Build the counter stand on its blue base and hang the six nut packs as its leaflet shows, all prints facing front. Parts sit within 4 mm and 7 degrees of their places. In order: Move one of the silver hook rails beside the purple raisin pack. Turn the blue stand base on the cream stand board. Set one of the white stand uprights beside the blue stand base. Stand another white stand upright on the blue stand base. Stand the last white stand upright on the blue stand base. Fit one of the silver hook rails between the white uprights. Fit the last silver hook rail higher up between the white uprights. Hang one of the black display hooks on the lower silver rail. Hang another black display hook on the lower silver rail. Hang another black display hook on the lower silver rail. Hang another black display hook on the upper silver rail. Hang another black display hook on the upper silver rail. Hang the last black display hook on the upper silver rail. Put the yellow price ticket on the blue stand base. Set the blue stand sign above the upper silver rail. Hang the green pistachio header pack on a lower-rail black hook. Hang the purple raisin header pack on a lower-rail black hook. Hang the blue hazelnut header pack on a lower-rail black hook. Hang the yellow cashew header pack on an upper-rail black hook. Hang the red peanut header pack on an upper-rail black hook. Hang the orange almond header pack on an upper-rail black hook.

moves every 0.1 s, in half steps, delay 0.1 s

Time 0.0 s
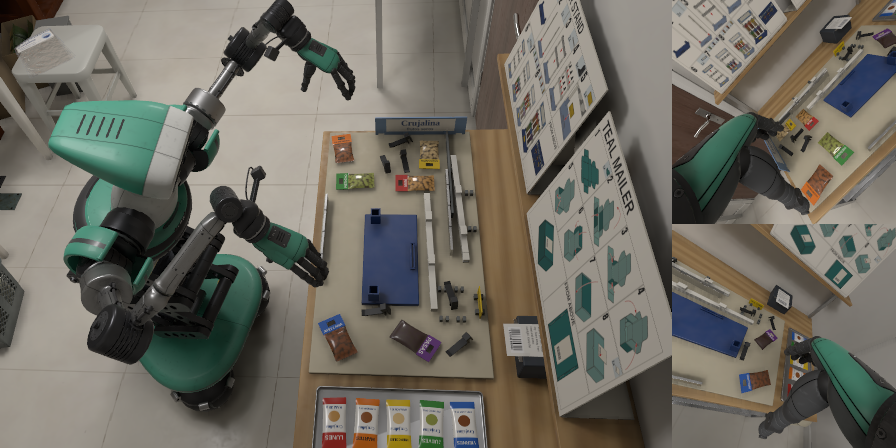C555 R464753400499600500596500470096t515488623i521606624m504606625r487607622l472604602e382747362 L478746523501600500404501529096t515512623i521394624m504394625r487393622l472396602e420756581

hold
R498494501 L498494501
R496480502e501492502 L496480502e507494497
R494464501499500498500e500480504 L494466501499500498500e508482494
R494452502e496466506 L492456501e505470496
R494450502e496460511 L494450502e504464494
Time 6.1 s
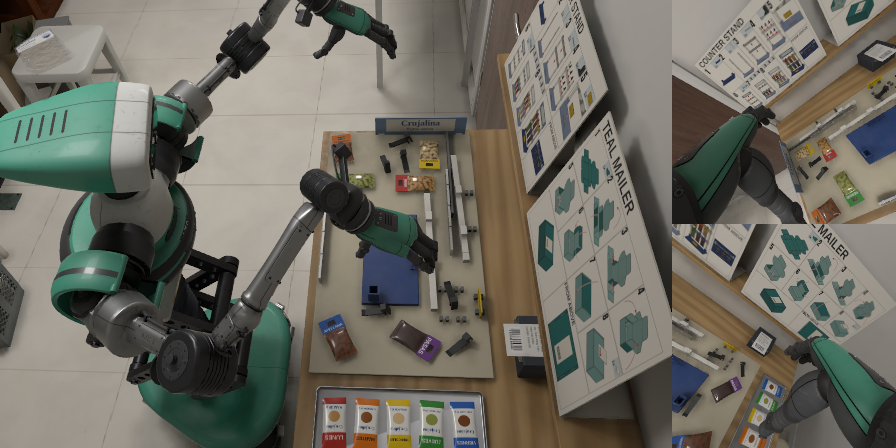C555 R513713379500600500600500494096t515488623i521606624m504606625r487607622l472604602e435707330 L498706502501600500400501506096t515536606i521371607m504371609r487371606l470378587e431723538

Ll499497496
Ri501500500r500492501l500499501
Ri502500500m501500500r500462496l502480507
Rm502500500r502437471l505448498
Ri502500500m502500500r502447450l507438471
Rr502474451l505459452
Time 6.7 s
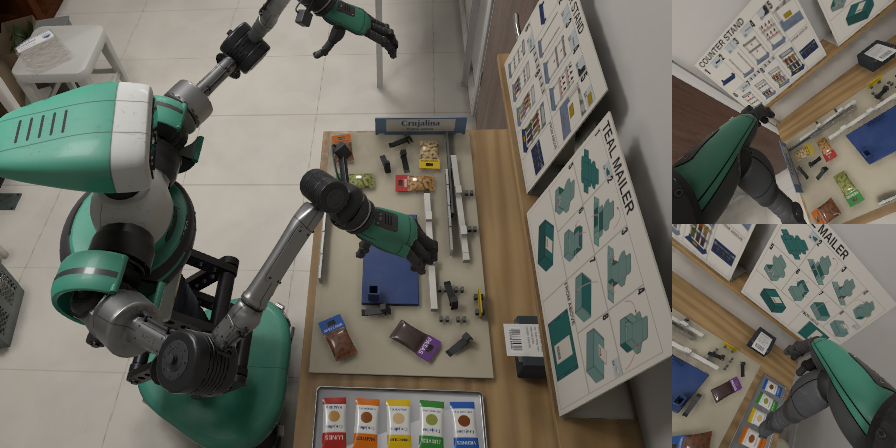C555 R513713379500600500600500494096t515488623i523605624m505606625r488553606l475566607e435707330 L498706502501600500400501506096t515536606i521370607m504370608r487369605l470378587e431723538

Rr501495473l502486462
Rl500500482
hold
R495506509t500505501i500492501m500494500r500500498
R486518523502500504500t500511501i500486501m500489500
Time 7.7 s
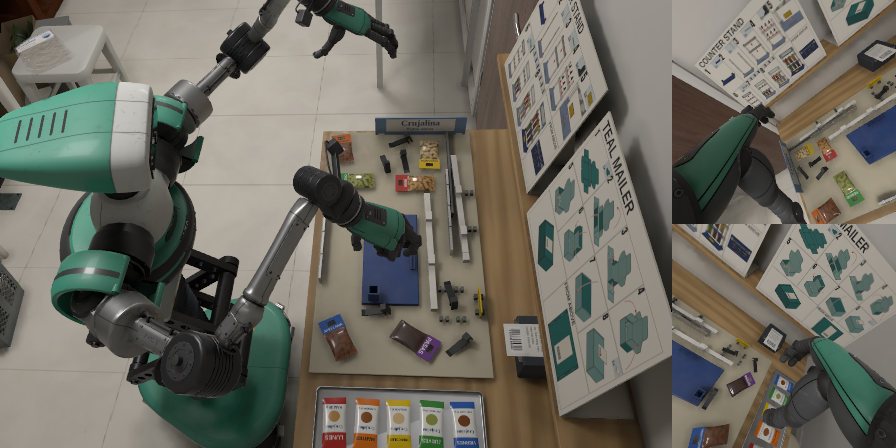C555 R505723392495600502600505494060t515508624i524581625m506585625r490540566l478539560e436710331 L498706502501600500400501506096t515536606i521370607m504370608r487369605l470378587e431723538

R466552556502498506500t500511500i500488500m500488500
R465556559501498506500t500510500i500488500m500488500 L500500500
R465562561501500506500t500509500i500495500m500488500
R464568563501500506500t500510500i500495500m500495500
R464572563500500504500t500508500i500497500m500495500
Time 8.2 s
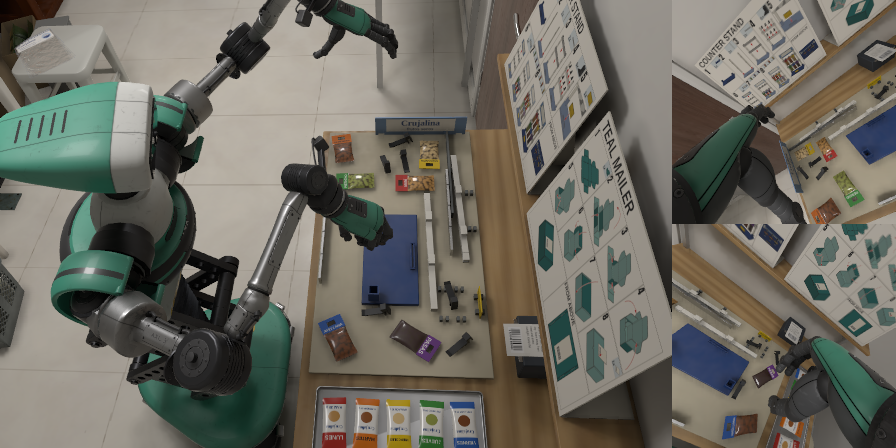C555 R496740408490599502599510494028t515524624i524567625m506568625r490540566l478539560e440715335 L498707502501600500400501506096t515536606i521370607m504370608r487369605l470378587e431723538

R466574563499500503500t500504500m500497500
R466576563497500503500t500502499i500498499m500497499l501501499
R466576563t501509497i499495498m500494498r500501498l501501498
R467576565t500502500i500499500m500499500r500501500l500500499
R467576565t500506499i499497500m500497499r500500499l500500499
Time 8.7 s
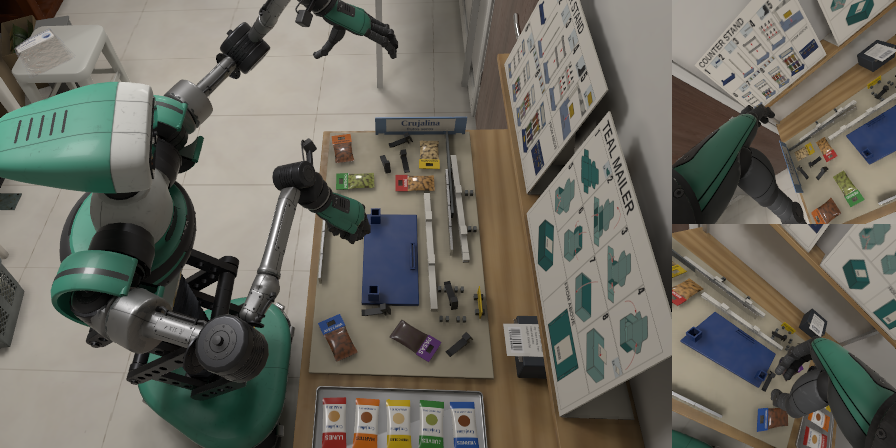C555 R487759424488599501599512494015t516532623i523562624m506562624r490540565l479539559e446722344 L498707502501600500400501506096t515536606i521370607m504370608r487369605l470378587e431723538

R465572565499500498500t500509497i499496499m500496498r500500497l500500497
R465570565498500496500t499497501i500502501m500502501r500500501l500500501
R464568568499500494500i501504501
R465568570500500491500r500500502l500500502
R467566569500500491500r500500501
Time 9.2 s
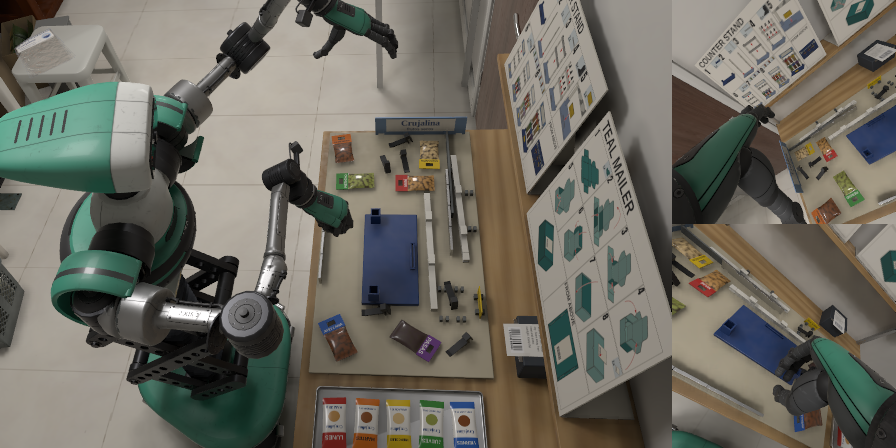C555 R478779442491600500599508494017t515531624i524563625m506564625r490540566l478539559e451728360 L498707502501600500400501506096t515536606i521370607m504370608r487369605l470378587e431723538

R469564564500500491500
R472566556503500492500
R479564542502500495500
R485560526500500496500
R491542515
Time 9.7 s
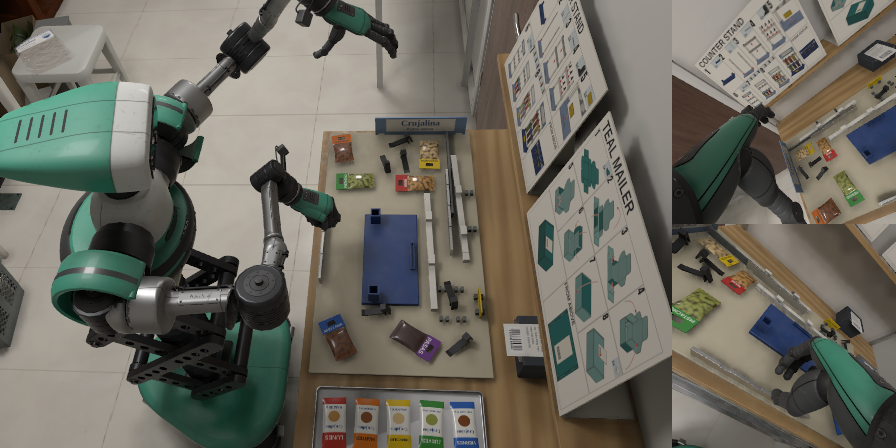C555 R472797457498600500600502494019t514530624i524564625m506564625r490540566l478539559e452736375 L498707502501600500400501506096t515536606i521370607m504370608r487369605l470378587e431723538

R496518506
R500502500
hold
hold
hold
R504524498
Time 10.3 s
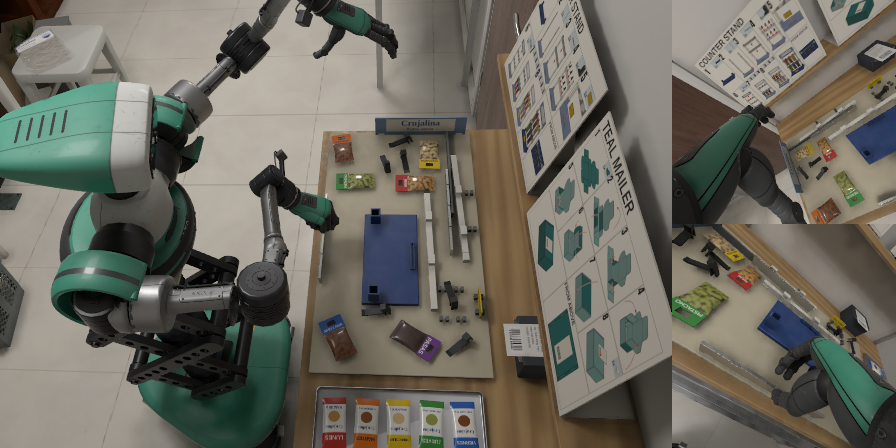C555 R471801458499600500600501494019t514530624i524564625m506564625r490540566l478539559e452737376 L498707502501600500400501506096t515536606i521370607m504370608r487369605l470378587e431723538

R509548496e496538502
R506552498e494554501
R502542499499502498500e493542503
R500524500
R498508501500500500500
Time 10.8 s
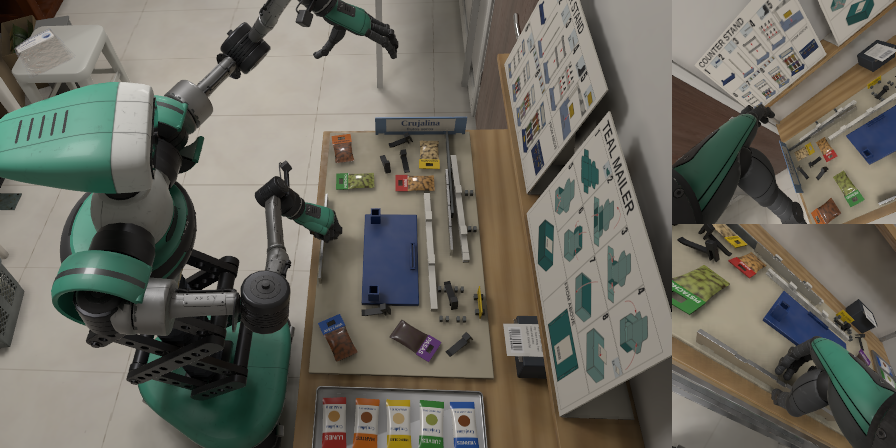C555 R472812458500600499600500493019t514530624i524564625m506564625r490540566l478539559e450746376 L498706502501600500400501506096t515536606i521370607m504370608r487369605l470378587e431723538

hold
hold
Rt501503500i500497500m500497500
Rt501506500i500495500m500495500
Ri500495500m500495500
Rt500505500i500495500m500494500
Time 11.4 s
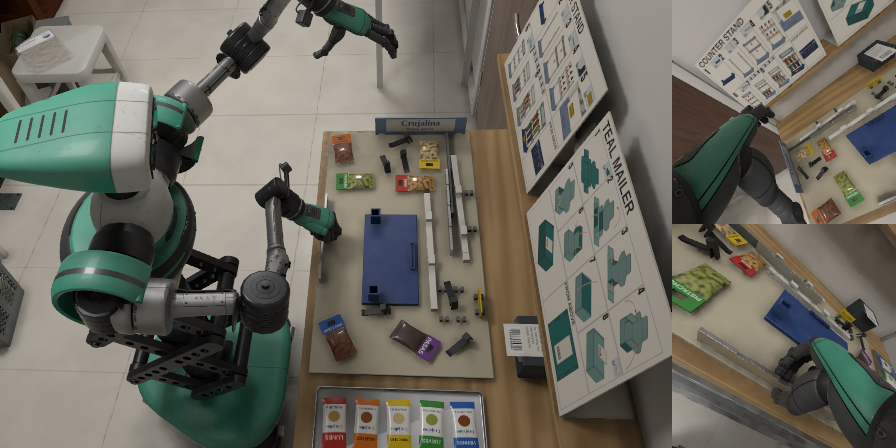C555 R472812458499600500600501493011t515534624i524560625m506560626r490540566l478539559e450746376 L498707502501600500400501506096t515536606i521370607m504370608r487369605l470378587e431723538

Rt500504500i500495500m500495500
Rt500504500i500494500m500494500
Rt500504500i500494500m500494500
Rt500503499i499498499m500498499
Rt501510496i499497498m500497497r500500498l501500499
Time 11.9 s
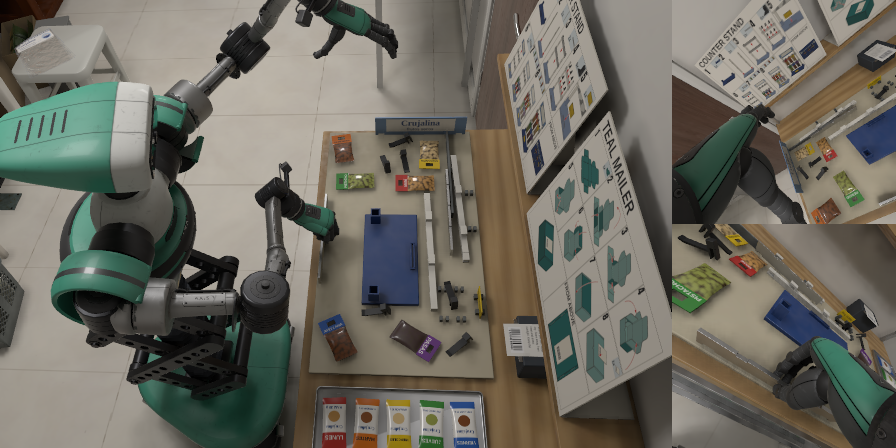C555 R472812458499600500600501493003t515536625i524554626m506554627r490540566l478539559e450746376 L498707502501600500400501506096t515536606i521370607m504370608r487369605l470378587e431723538

Rt502517493i498494497m500494496r500500497l501500497
R500494500t502518493i498492497m500492496
R500470500r500500497l501500497
R502444499r500500497 L499502498
R501438497l501501498 L503518488503506497500
